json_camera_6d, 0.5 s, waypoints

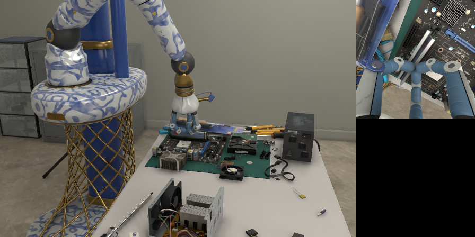R 30 46 1259, 6 86 50, -27 50 -83, 3, tips 0 -11 133, 7 6 133, -7 5 133. Camera 497, -1 -94 -33
{"arm": {"position": [0.030, 0.046, 1.259], "rotation": [0.962, 0.083, -0.261, -0.267, 0.496, -0.826], "gripper": 0.003, "thumb": [0.000, -0.011, 0.133], "index": [0.007, 0.006, 0.133], "middle": [-0.007, 0.005, 0.133]}}

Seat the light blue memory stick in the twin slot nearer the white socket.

{"arm": {"position": [0.031, 0.045, 1.258], "rotation": [0.962, 0.083, -0.261, -0.267, 0.496, -0.826], "gripper": 0.000, "thumb": [0.000, -0.005, 0.129], "index": [0.001, 0.001, 0.127], "middle": [-0.001, -0.001, 0.127]}}
